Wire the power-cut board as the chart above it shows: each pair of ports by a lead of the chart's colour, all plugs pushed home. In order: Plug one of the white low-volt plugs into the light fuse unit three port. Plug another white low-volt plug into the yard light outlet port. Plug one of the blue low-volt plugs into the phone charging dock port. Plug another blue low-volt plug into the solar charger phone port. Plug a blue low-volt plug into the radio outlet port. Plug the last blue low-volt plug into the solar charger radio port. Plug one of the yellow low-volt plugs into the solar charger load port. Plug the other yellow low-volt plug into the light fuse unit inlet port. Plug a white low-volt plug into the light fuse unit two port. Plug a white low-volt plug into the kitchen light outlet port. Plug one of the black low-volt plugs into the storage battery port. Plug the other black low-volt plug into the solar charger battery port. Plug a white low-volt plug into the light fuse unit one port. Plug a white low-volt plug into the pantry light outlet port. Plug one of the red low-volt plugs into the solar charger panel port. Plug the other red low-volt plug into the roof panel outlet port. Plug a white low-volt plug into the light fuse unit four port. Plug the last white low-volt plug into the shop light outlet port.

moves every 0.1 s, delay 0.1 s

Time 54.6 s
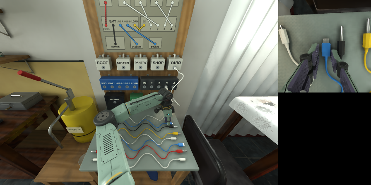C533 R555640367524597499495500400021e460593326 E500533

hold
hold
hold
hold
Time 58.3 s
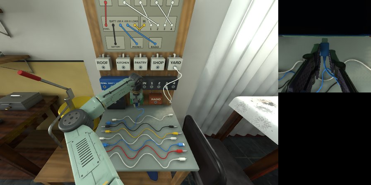C533 R496620395500597524600499501017e439578312 E500533

R500501506
R500502507502500500500
R500502508
R500502509
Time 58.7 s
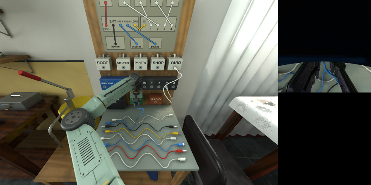C533 R496620397500597523600500501017e440578313 E500533

R500502510
hold
hold
R500502503
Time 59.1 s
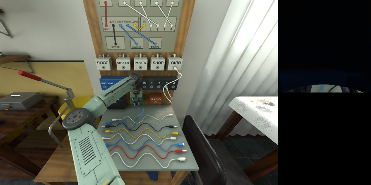C533 R496620398500597523600500501017e441578314 E500533

R500502500502501500510
hold
hold
hold
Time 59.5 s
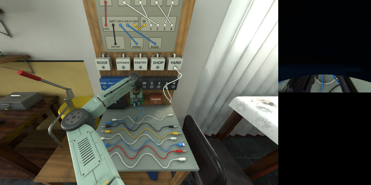C533 R496620397500597524600500500020e440578313 E500533

R500499499
R500493496
R499485494500499500500e496490495
R494475492500495500500e496483494
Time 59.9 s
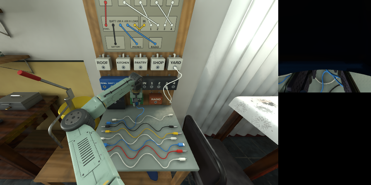C533 R495619397500597525600500500027e440578312 E500533

R489468491500489500500
R479470493500481500500
R471476495500474500500
R467487492499472500500
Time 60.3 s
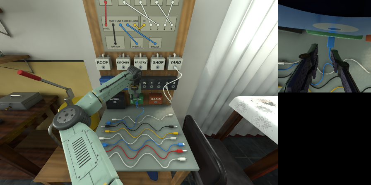C533 R490607394496597525599500517027e438570310 E500533

R465494487499472500500e488490485
R464499482500471500500
R465503479500471500500
R467506478499472500500e486492480
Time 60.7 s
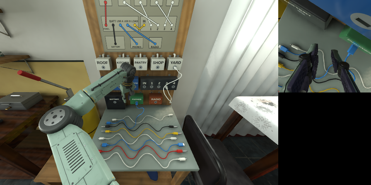C533 R475604388487597521583499556027e433567304 E500533

R468508478499472500500e488484479
R468510478499471500500e488490480
R469513479499471500500e489499483
R471518480500471500500e489505485
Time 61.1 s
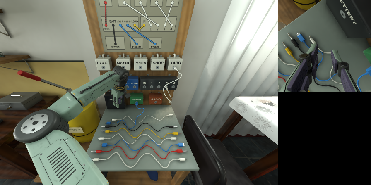C533 R461607379479597513552499586027e427563295 E500533

R473523480500471500500e490501484
R477526481499475500500e493494485
R480527482499478500500e493500487
R487524488500486500500e494507492
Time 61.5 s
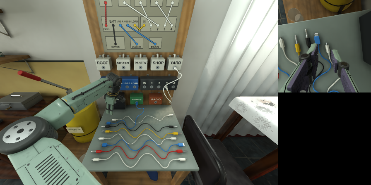C533 R450617370476597503513500599027e423563288 E500533

R494519494e496508496
R498511498500499500500
hold
hold
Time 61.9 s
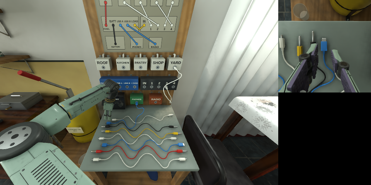C533 R446625367476597500500500600027e421566285 E500533

hold
R501507501
R501514501
R500522501
R500524501
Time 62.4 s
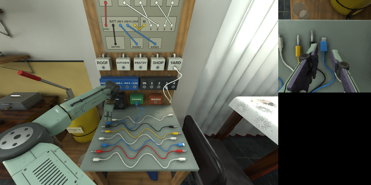C533 R446628367476597500500500600027e421568286 E500533

R500523500
R500518500e500507502
R500513500e500503501
R500509500
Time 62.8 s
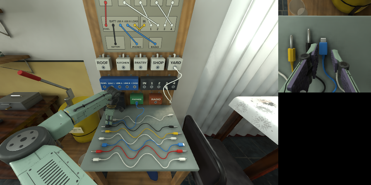C533 R446637367476597500500500600027e421573286 E500533

hold
R500501500500500500473
R500501500
hold
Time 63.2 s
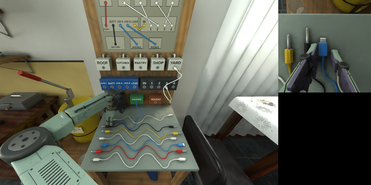C533 R446640367476597500500500600027e421574286 E500533

hold
hold
hold
hold
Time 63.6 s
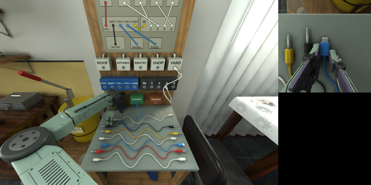C533 R446640367476597500500500600017e421574286 E500533

hold
R500499500
R500493500
R500484500
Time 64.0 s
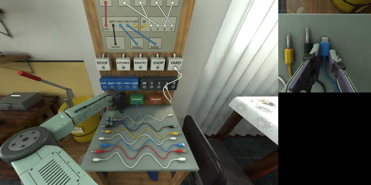C533 R446640367476597500500500600017e421574286 E500533

R501472501500505500500
R503465503500512500500e502481497
R506464505500520500500e502480496
R509465508500526500500
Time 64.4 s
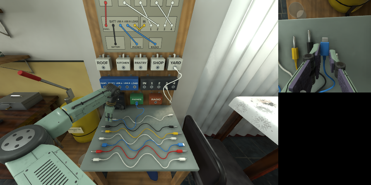C533 R447629367476597502508500600017e421568285 E500533

R511468512500528500500
R511470514499528500500
R509470514499528500500e504490503
R506468513500528500500e503489500
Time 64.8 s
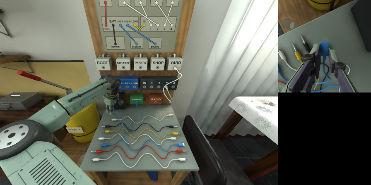C533 R451615372479597511547500589017e422563285 E500533

R505467511501528500500e503490500
R507466510500529500500e503492501
R509467510500529500500e504493503
R511469510500528500500e505494505
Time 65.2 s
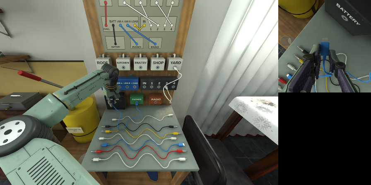C533 R454600377485597519579500561017e424559286 E500533

R513470511500528500500e507495509
R514470514500528500500e509494511
R513475517500525500500e512494515
R512481520500521500500
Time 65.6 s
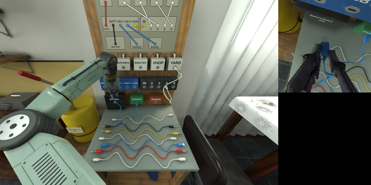C533 R459587382495597523597500523017e427556290 E500533

R509490521501514500500
R505498520501507501500
R502502515
R501503510
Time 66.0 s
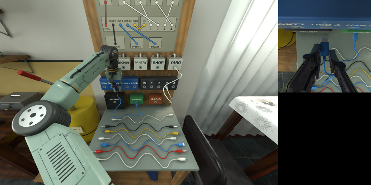C533 R463582391500597524600500501017e433555298 E500533

hold
R500501501
hold
hold
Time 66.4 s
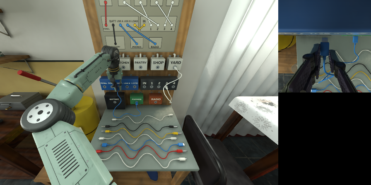C533 R463582393500597524600500500017e434556300 E500533

hold
R500500501
R501500502
R501501503
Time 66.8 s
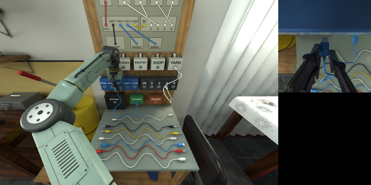C533 R463582393500597524600500501017e434556300 E500533

R500501505
R500500506500499499500
R500500505
R500501506501500500500
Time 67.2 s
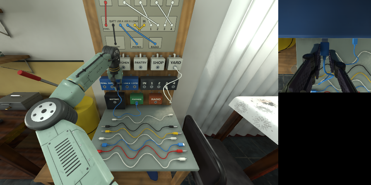C533 R464583395500597524600500501017e435556301 E500533

R500502507
R500502508502500500500
R500502509
R500502510
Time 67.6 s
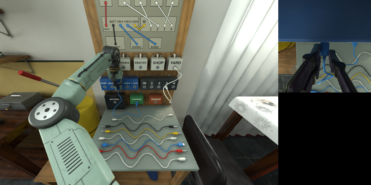C533 R463583397500597524600500501017e436556303 E500533

hold
hold
R501502503e497498496
R501502500502500500510
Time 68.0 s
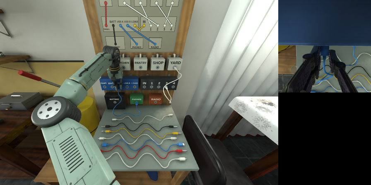C533 R463583398500597523600500501017e437556304 E500533

hold
R500502500501501500500
hold
R500498499
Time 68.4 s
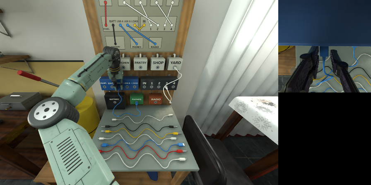C533 R464583397500597525600500501027e436556302 E500533

R501492496
R501484491500499500500
R500475481500496500500
R500472472500493500500e493482481
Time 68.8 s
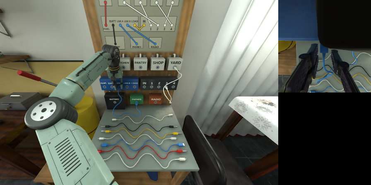C533 R464580395500597525600500501027e435554301 E500533

R499478461500485500500e488483473
R497490455499478500500e485486468
R491506451499473500500
R486518450499470499500
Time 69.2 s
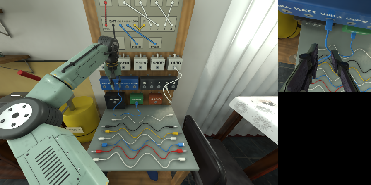C533 R463571380494597525598500522027e431548290 E500533

R484527451499469499500e480503460
R484532455499470499500e484502463
R488536457498470499500e487503466
R493539458498470499500
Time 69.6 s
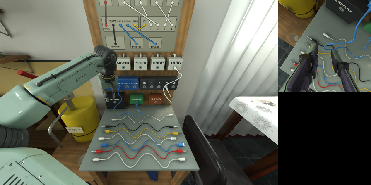C533 R457581359484597521578499562027e422548272 E500533

R497542460499469499500
R498543462499469500500
R496544464499470500500e494504480
R494545465499471499500e494506480
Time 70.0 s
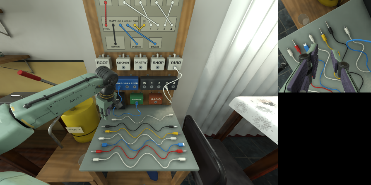C533 R455599342477597511542499591027e418551261 E500533

R493544469499474499500e494510483
R493544473500478499500e495512485
R495534482500487499500
R498523491500495499500
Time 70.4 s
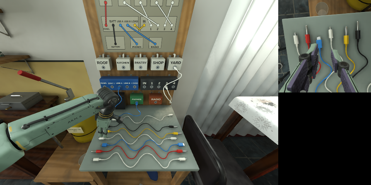C533 R452618328476597502505499600027e415554253 E500533

R499513496499498500500
hold
hold
hold
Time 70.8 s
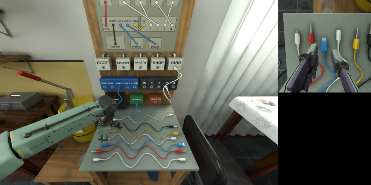C533 R452625326476597500500500600027e414557252 E500533

hold
R500507500
R499515499
R500521499
R500524500
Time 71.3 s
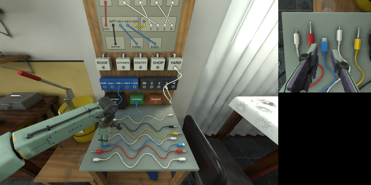C533 R451628325476597500500500600027e414559252 E500533

R500522500
R500518500e499506503
R500513500
R500509500
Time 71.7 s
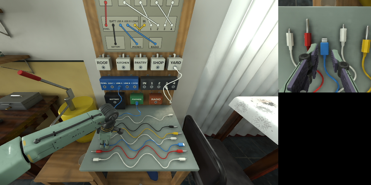C533 R451637325476597500500500600027e413563254 E500533

R500505500
R500502500500500500473
R500501500
hold
